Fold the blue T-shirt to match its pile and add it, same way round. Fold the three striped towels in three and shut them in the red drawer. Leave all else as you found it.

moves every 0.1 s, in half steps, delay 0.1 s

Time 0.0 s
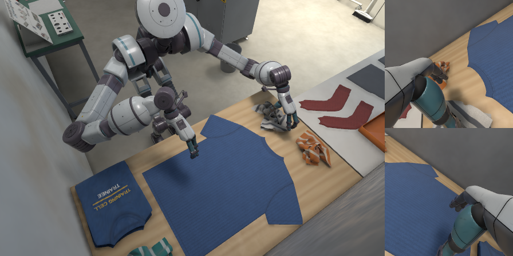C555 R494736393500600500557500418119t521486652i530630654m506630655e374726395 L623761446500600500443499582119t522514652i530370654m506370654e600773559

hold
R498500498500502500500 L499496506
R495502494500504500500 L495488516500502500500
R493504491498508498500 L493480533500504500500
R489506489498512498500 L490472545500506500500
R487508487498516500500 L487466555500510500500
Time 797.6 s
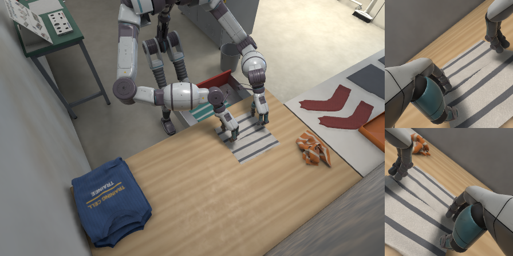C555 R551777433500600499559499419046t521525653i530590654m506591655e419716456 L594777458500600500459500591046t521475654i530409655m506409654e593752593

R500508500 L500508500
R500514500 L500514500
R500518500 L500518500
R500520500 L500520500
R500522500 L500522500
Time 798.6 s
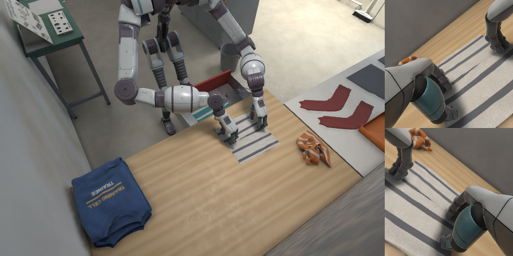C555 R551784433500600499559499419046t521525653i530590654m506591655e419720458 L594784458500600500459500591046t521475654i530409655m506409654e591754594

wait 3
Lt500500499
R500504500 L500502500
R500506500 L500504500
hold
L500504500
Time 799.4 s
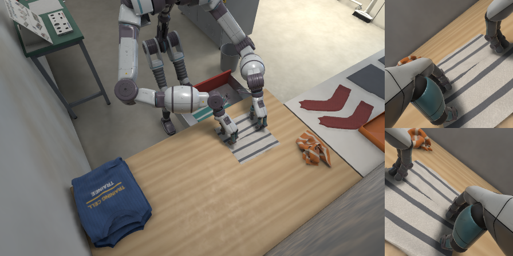C555 R551784433500600499559499419045t521525653i530590654m506591655e419720458 L594785458500600499459501591046t521475653i530409655m506409654e591754594

Rm499500499
Rt501501499 Lt500500501
hold
R500506498
R500506498t501500500m501500500 L500508498
Rt501502501i500499500
Rt501505500i500496499m501499500 Li501500500
Rt501508499i500494499m500498500 L502510500
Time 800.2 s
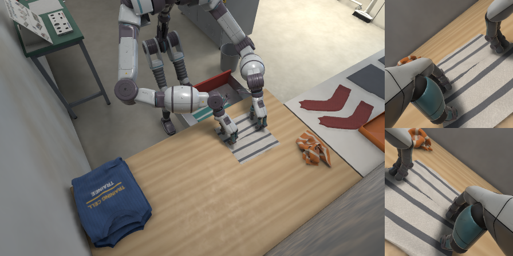C555 R551785433500600499559499419045t521526653i530590654m506591654e419720458 L594785458500600500459500591045t521475653i530409655m506409654e591754594

hold
Rt500504500i500499500
Rt500500501
Rt500499501
R498506502t500498501i500501501m500499501 L498510502t501501500e503498510
R495506509 L495510509i499500500
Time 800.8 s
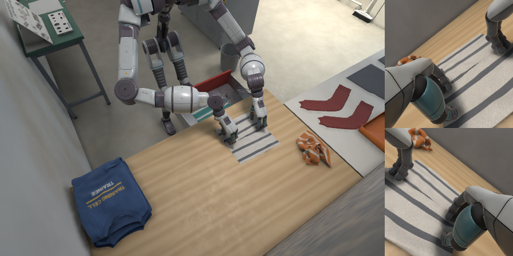C555 R551785433500600499559499419036t522531653i530586654m506589654e419720458 L594785458500600500459500591045t521474653i530409655m506409654e591754594

R490506517 L490510519
R484506528t500499500i500499500m500498500e484502501 L484508528
R481506534e482502502 L479508534i500501500
R479506538e480506504 L477510538t500504500
R480506540e478508504 L478510540
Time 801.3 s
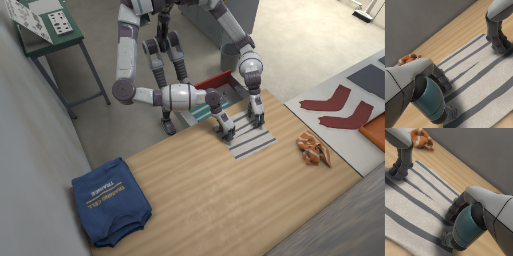C555 R548785438500600499559499419035t522532653i530586655m506588654e416720458 L591785463500600499459501591044t521473653i529409655m506409654e591754599

R478506540e478508506 L478510542t500505500
R478506540e478508506 L478510542
R478506542e480508506 L478510542t501505501
R478506542e480508506 L476510540
R478506540e480508506 L476510540t500500501i500502500
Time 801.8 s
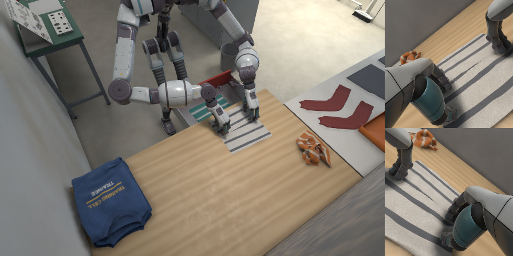C555 R542785449501600499559498419035t522532653i530586655m506588654e411722460 L585785474501600499459501591045t521474653i530409655m506409654e592756609

R479506538e482508506 L478510540t501496500i500504499m500502500
R481506536e484506505 L479510538t501494499i500506499
R485506532 L483510532m500503500
R486506523 L486508523t500501500i500502500
R491506515 L491508515t500503501
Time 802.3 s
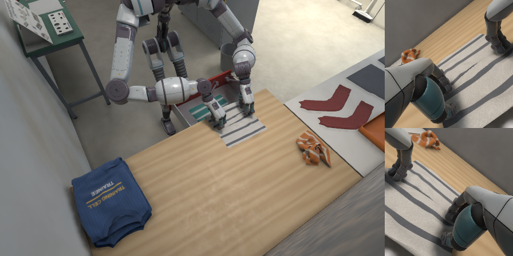C555 R537785458501600499559498419034t522532653i530586655m506587654e406723461 L580785483500600499459501591034t522466651i530414654m506411654e591756617

Lt500504501
hold
R500506502 L500508502t500504501
hold
Li500500501
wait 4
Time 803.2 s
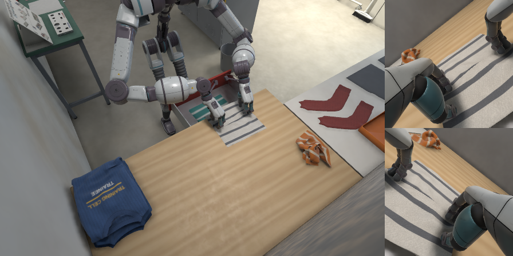C555 R536785460500600499559499419035t522532653i530586655m506587654e406724461 L579785484500600499459501591036t522469652i530414655m506412654e591756619

hold
R498506502 L498510504
R497506506
R493504511 L497508508
R491502513 L493504511
R493496511 L493500509
R497490506 L497494506
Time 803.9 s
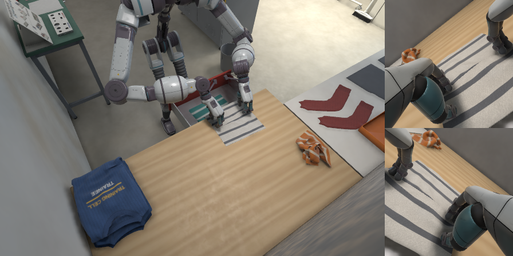C555 R535784462500600499559499419035t522531653i530586655m506587654e405724462 L579785486500600499459501591037t522470653i530413655m506412654e591757620

R500488502 L498490502
R500490500t500496500i500504500m500503500 L500492500
Rt500495500i500505500m500504500 L498496500t500504501i500496500m500497501
hold
Lt500503500m500498500
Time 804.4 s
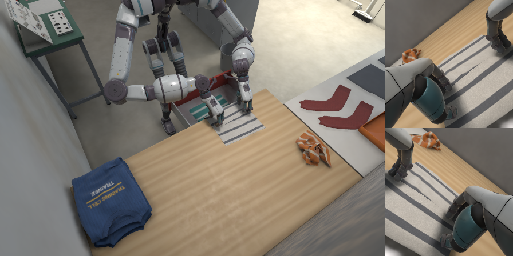C555 R534782462500600499559499419043t521527653i530589655m506590654e404723461 L578783486500600499459501591041t522473653i530412655m506411655e592756620

hold
R500500502t500498500i500502500m500501500
R500494502498500498500t500495500i500505500m500505500 L500494504498500498500t500503500i500497500m500496500
R498486502496498496500t500494500i500505500m500505500 L499484508494500497500t500506500i500494499m500494500
R494476505491498495500e486490497 L495472514490498497500
R491470509489498491500e482490498 L490466519487496495500i500497500
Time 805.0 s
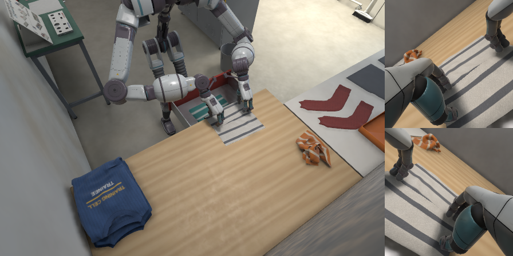C555 R534781462502600498560497420053t521522653i530595655m506595654e403723461 L578781487502600497459503591050t521477653i530407655m506406654e592756621

R487474515485498487500 L486472525481498492500
R484484522481498486500 L483484532477500488500
R483488530476498484500 L481488536475500488500
R479492534476500482500 L477492536475500488500
R475498538476500482500 L477496536475500488500
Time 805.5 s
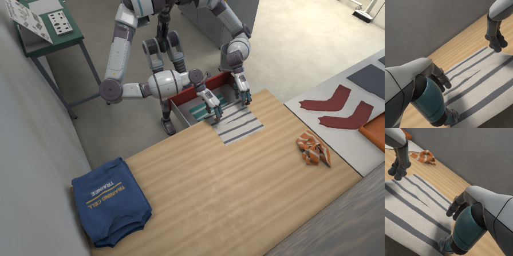C555 R532774466513598482560478423056t521520653i530596655m506596655e397724463 L575774493509598480458522588056t521480653i530404655m506404654e589757635

R474500541476500482500e468526525 L475498536475500486500e465504580
R475502538476500482500 L475500536473500486500e459504580
R477504536478500482500 L477504534473500488500
R477512536478500484500 L477512534473500488500
R477518536476500484500 L477518536473500486500
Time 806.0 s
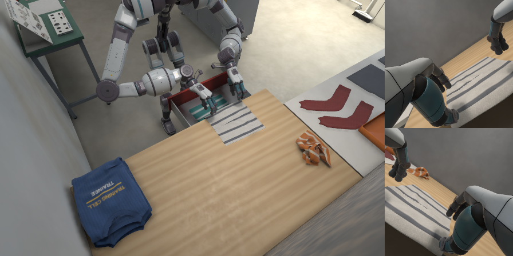C555 R526773475529588463554453430056t521520653i530596655m506596655e388731470 L570773502520589458462546580056t521480653i530404655m506404654e580758655

R477528536476502482500e479536536 L477526536473500486500
R479534532476502482500 L479532532473500486500
R486540523476500482500 L486538521475500488500
R491544513478500484500 L491544513477500488500e365532539
R500546500483500488500 L498546500481500490500e377534513
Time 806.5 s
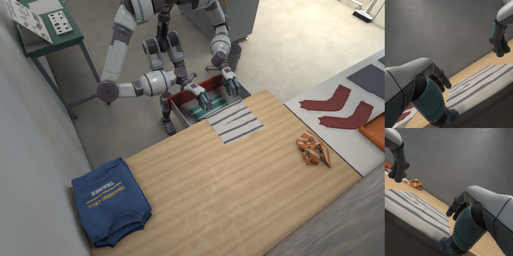C555 R521779483541573446545432442056t521520653i530596655m506596654e382740479 L565778509529573439468568566056t521480653i530404655m506404654e554763674

R505544491489500493500 L503546492487500493500e395532496
R509534489493500495500 L507536487492500497500
R507524491496500496500 L507526491
R504514496 L504514496
R500504498 L502506498498500500500
